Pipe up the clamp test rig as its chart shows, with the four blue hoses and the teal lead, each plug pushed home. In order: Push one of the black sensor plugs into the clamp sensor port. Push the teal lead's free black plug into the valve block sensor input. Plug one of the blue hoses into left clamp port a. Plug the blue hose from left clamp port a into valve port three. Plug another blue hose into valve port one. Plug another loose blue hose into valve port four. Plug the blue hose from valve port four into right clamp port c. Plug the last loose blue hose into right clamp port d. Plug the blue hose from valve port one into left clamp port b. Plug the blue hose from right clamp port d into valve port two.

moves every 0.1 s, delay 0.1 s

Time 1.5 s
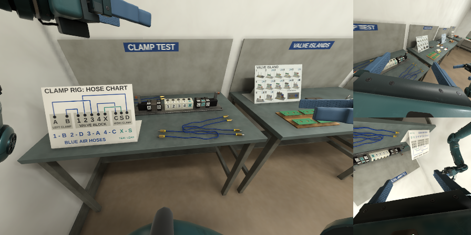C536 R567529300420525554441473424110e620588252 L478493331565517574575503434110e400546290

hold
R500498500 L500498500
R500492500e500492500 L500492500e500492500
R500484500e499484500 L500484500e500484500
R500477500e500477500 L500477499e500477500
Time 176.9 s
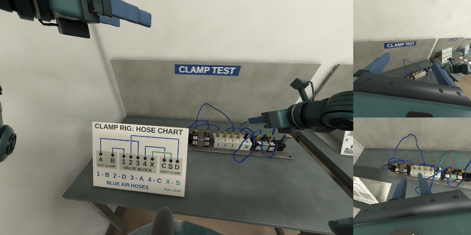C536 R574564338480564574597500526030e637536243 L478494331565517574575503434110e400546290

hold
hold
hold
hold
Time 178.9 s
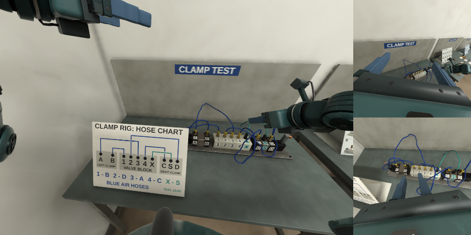C536 R574564338480564574597500526030e637536243 L478494331565517574575503434110e400546290

hold
hold
hold
hold
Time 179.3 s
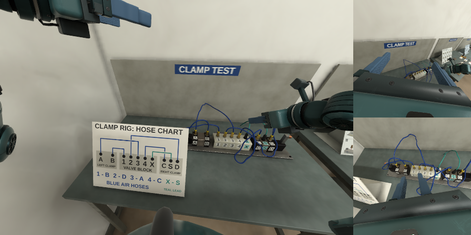C536 R574564338480564574597500526030e637536243 L478494331565517574575503434110e400546290

done
